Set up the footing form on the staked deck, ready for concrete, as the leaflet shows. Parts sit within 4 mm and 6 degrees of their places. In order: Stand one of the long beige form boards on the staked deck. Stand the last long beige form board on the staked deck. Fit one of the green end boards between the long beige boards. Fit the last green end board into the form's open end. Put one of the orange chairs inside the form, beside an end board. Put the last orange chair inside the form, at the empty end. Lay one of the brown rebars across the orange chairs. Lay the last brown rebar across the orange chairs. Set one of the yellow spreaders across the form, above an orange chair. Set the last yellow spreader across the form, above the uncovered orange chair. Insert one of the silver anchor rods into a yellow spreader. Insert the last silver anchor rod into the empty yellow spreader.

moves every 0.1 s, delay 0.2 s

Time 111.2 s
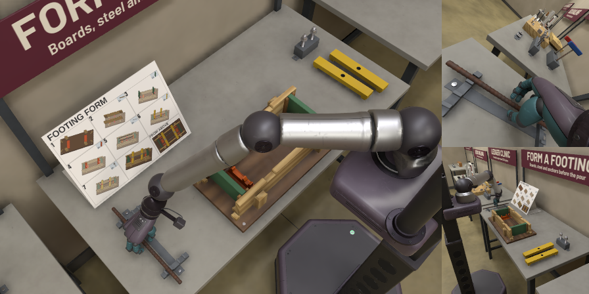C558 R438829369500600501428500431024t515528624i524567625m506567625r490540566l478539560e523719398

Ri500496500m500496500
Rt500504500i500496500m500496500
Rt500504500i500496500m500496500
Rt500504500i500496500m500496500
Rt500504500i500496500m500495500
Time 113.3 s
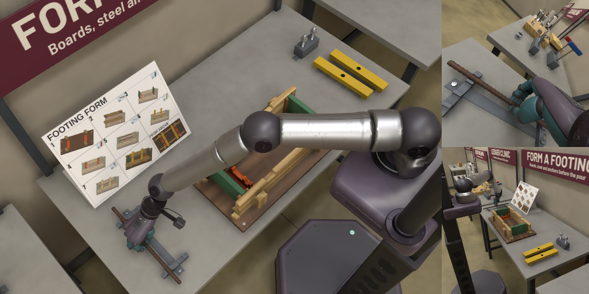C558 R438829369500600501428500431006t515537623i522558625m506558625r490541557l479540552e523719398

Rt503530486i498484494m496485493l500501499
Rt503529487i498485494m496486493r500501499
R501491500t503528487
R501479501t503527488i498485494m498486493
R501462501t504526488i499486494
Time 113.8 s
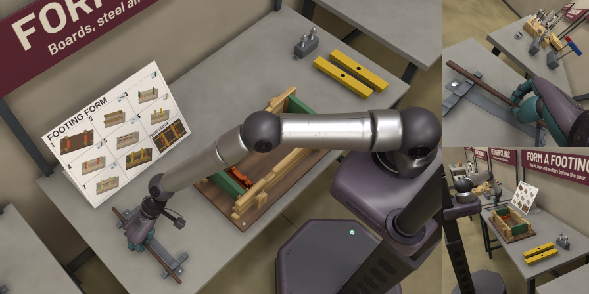C558 R438829369500600501428500431006t514537624i522558625m507558625r490542556l478541551e523719398

R501445500
R502434500
R502428500
R505428502500502500500
R510430506500504500500e517442495
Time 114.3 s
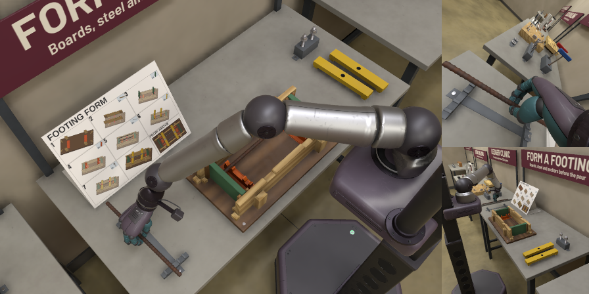C558 R438811369500600500428500431006t514537624i524558625m508559625r490543556l478541551e524706399

R522439513500509499500
R536453523501515498500
R548470532501520498500
R555483537502523497500
R558492539502524497500
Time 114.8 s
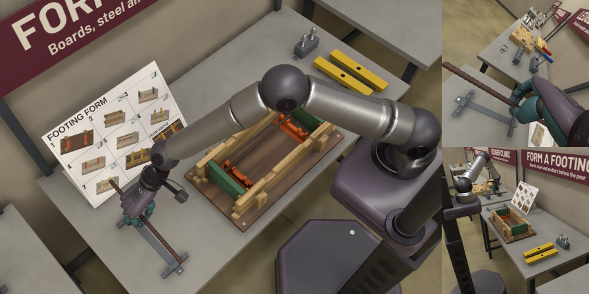C558 R445787374500600501420501440006t514537624i524558625m508559625r490543556l478541551e532680399

R558496539502524497500
R558498539501524497500
R558498539501524497500t505526489
R558499539501524496500
R558499539501525496500
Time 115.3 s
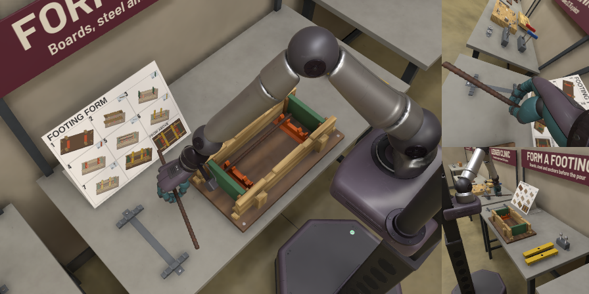C558 R468784390504600502405505470006t514537624i524558625m508559625r490543556l478541551e544662406

R558499539501525496500e526482522
R558499539500525496500e526484525
R559499540500524496500e527486525
R559499540500524496500e527486520
R559499539500524497500e527487516
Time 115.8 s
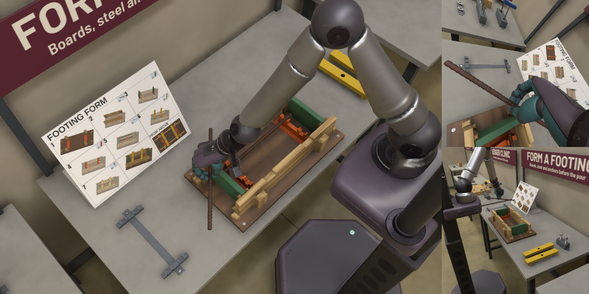C558 R491784406510600500401510505007t515537624i524558625m508558625r490543556l478541551e555654417

R558499539500524497500e526488515
R558500539499524497500e526490515
R558502540499525497500i497488495e525492517
R558506540498525497500e523496520
R558511539498524497500e520502526
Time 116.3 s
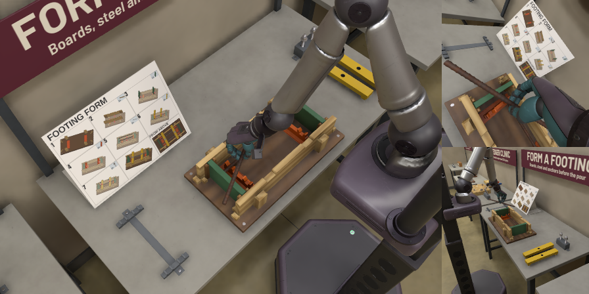C558 R515784422513599495409514538007t515537624i524558625m508558625r490543556l478541551e567648425

R555520537498523497500e515512535
R551532534499521497500t505526488i498486494e507526548
R541544527499517498500
R528554519499512498500
R516556510t504527487m498486493
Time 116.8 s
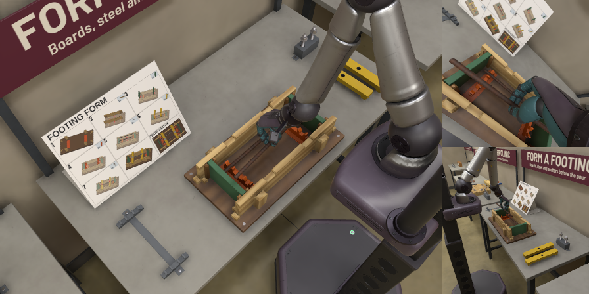C558 R537792437514598488427519565007t516537624i523559625m508558625r490543556l478541551e575651438

R508552504500503500500
R504538500
R502521499t503528487i498484494
hold
hold
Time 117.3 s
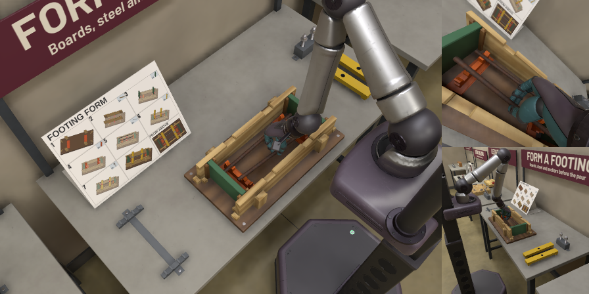C558 R542813440514598486433520571006t517537624i523559625m507558625r490543556l478541551e569673459

R501499500
Rt503527487i497486494
Rt503526489
hold
hold
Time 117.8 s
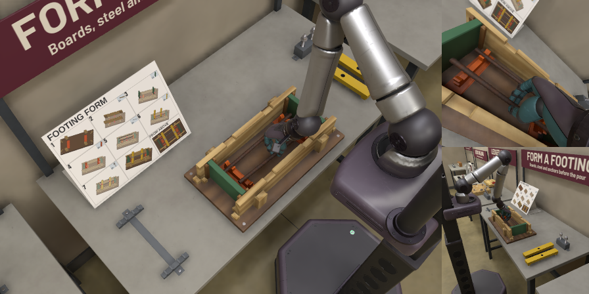C558 R542814440514598486432520571006t516537624i525559625m507558625r490543556l478541551e568676460

R501499499t503525489i497488495m498487493
hold
Rt503524490m498488494
R501499500t503525489i498487495
Rt503526488i498486494m499487493
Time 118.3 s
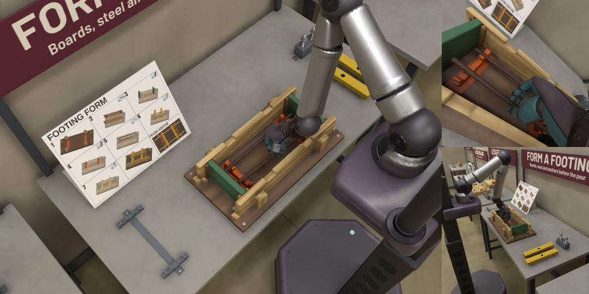C558 R542814440514598486432520571007t516537624i524559625m507558625r490543556l478541551e568676460

hold
hold
R501499500500498500500
R501500500499497500500
R501500501499496501500
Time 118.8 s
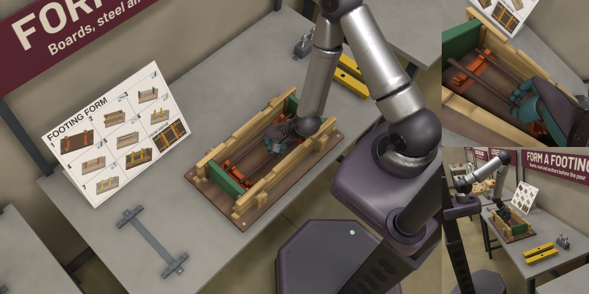C558 R542814440514598486432520571006t516537624i525558625m508558625r490543556l478541551e568676460

R501501501499495501500
R501502501499495501500
R501504500499495501500t503527488i497487495m497486493
R501508500
R501511500
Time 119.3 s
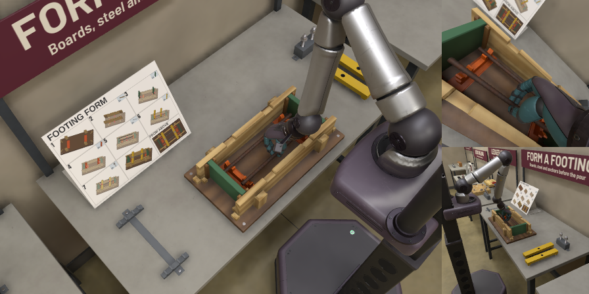C558 R542815441514598486428520566006t516537624i525558625m508558625r490543556l478541551e569677461

R500513500m500488494
R501513500
R501509500
hold
R501501500
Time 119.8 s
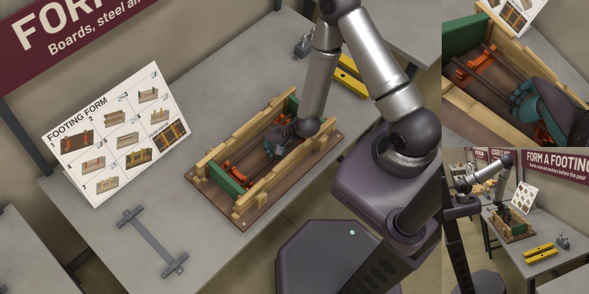C558 R542820441514598485427520565006t517537624i525559625m505558625r490543556l478541551e569682464

Rt502528487i497486494m500488494
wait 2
Rt500515495i498493498m500494498
Rt500501500i500500501m499500500
Rt500498500i500502500m499502500
Rt500496500i501504500m499504500
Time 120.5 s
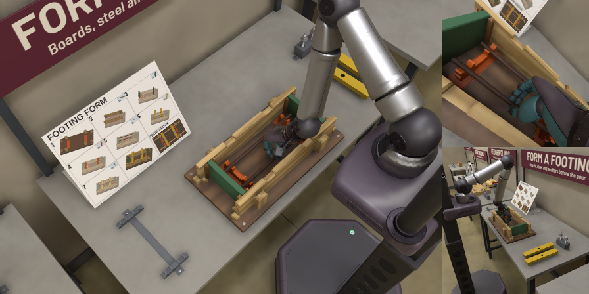C558 R542821441514598485427520565007t517536624i524558625m506557624r490543556l478541551e569684465

Rt500493499i500507499m500507500r500499502l500499501
Rt499493500r500497503l501498505
R501500499t499496500i499503500m501504501r500498506l500499504
Rr500499504l500499503
Rl501499504
